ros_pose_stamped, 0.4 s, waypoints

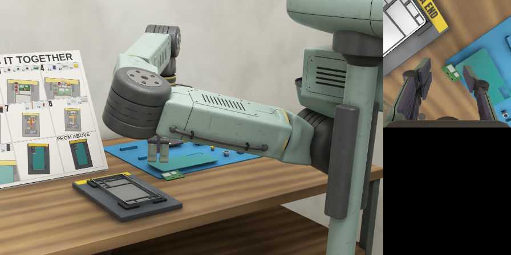R 630 37 69, 2 0 -100, 70 -71 1, 55. Base. Camera -332 943 477, 67 -70 -26, -72 -69 3
pose: {position: {x: 0.6302, y: 0.0368, z: 0.0693}, orientation: {x: 0.926, y: 0.378, z: 0.010, w: 0.002}}
gripper: {position: 0.0548}
base: {forward: 0.0000, left: 0.0000, turn_left: 0.000}

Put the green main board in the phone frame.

pose: {position: {x: 0.6220, y: 0.0206, z: 0.0588}, orientation: {x: 0.990, y: 0.137, z: 0.042, w: 0.005}}
gripper: {position: 0.0588}
